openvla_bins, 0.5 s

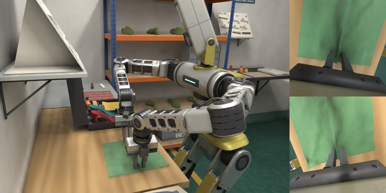R -79 201 1079, 4 100 8, -96 6 -29, 12. L -21 258 900, -9 87 49, 96 -6 28, 22. Base. Camera 531, 2 -95 -30

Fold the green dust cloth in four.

127 128 129 130 128 128 14 129 129 127 130 128 129 14 128 128 128
